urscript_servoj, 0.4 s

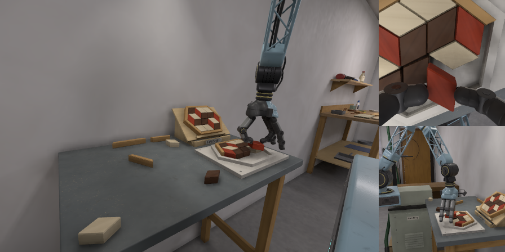R joints 17 28 -28 124 23 33 66, 461 -344 72, 0 -1 -100, -61 -79 1, 30, tips 0 -29 158, 30 95 176, 0 25 160, -30 95 176. Torso joints 506. Base. Camera 183 343 295, 68 -69 -24, -70 -71 7
servoj([0.2887, 0.4833, -0.4923, 2.1598, 0.4038, 0.5774, 1.1591])
rq_move(204)
set_thumb([0.000, -0.029, 0.158])
set_index([0.030, 0.095, 0.176])
set_middle([0.000, 0.025, 0.160])
set_ring([-0.030, 0.095, 0.176])
set_torso([0.506])
set_base([0.000, 0.000, 0.0000])

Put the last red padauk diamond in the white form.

servoj([0.3075, 0.5153, -0.4695, 2.1599, 0.4325, 0.5474, 1.1439])
rq_move(229)
set_thumb([0.000, -0.025, 0.156])
set_index([0.030, 0.101, 0.173])
set_middle([0.000, 0.021, 0.159])
set_ring([-0.030, 0.101, 0.173])
